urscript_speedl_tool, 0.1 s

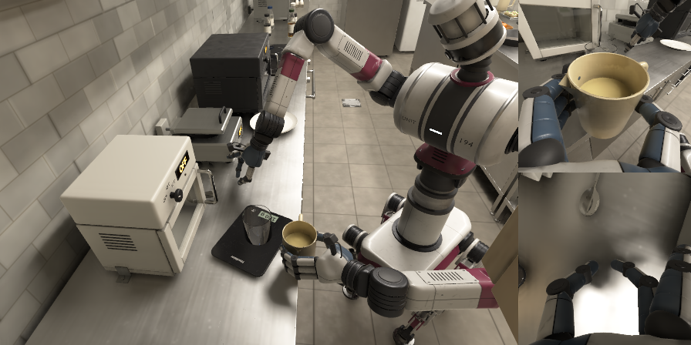R -110 680 822, -49 87 -1, -27 -13 95, 17, tips 0 -18 145, 23 98 133, 0 17 146, -23 98 133. L 60 631 482, -68 24 70, 72 0 70, 76, tips 0 49 145, 23 -43 147, 0 -44 147, -23 -45 147. Camera 718, -4 63 78, 100 6 0

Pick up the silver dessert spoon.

speedl(in_tool([0.166, -0.002, 0.074, 0.09, -0.04, 0.19]), a=5) # right
rq_move(221) # right
set_thumb([0.000, 0.000, 0.000]) # right
set_index([0.000, 0.000, 0.000]) # right
set_middle([0.000, 0.000, 0.000]) # right
set_ring([0.000, 0.000, 0.000]) # right
speedl(in_tool([0.000, 0.000, 0.000, 0.00, 0.00, 0.00]), a=5) # left
rq_move(132) # left
set_thumb([0.000, 0.000, 0.000]) # left
set_index([0.000, 0.000, 0.000]) # left
set_middle([0.000, 0.000, 0.000]) # left
set_ring([0.000, 0.000, 0.000]) # left
